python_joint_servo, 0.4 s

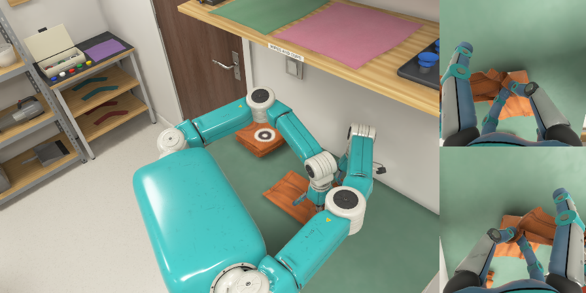R joints 96 6 -74 36 97 -92 -120, 540 21 933, -10 3 -99, -98 19 11, 0, tips 0 -1 122, 76 0 122, 0 12 122, -75 0 122. L joints 101 23 -84 93 -85 80 -44, 405 -23 930, 7 1 -100, -70 -71 -6, 0, tips 0 0 121, 76 0 122, 0 -12 122, -83 0 119. Torso joints 407. Base. Camera -50 -576 1895, 20 70 -68, 91 -40 -14
right.servo_j([1.681, 0.111, -1.292, 0.629, 1.700, -1.606, -2.103])
right.gripper.move(0.000)
right.move_thumb(0.000, -0.001, 0.122)
right.move_index(0.076, 0.000, 0.122)
right.move_middle(0.000, 0.012, 0.122)
right.move_ring(-0.075, 0.000, 0.122)
left.servo_j([1.755, 0.393, -1.463, 1.630, -1.486, 1.396, -0.768])
left.gripper.move(0.000)
left.move_thumb(0.000, 0.000, 0.121)
left.move_index(0.076, 0.000, 0.122)
left.move_middle(0.000, -0.012, 0.122)
left.move_ring(-0.083, 0.000, 0.119)
torso.move(0.407)
base.move(0.000, 0.000, 0.000)

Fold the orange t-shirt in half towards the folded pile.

right.servo_j([1.698, 0.076, -1.283, 0.595, 1.700, -1.612, -2.099])
right.move_thumb(0.000, 0.028, 0.096)
right.move_middle(0.000, -0.027, 0.085)
left.servo_j([1.751, 0.440, -1.454, 1.688, -1.481, 1.395, -0.756])
left.move_thumb(0.000, -0.027, 0.096)
left.move_middle(0.000, 0.026, 0.086)
left.move_ring(-0.084, 0.000, 0.118)
base.move(0.000, 0.000, 0.001)
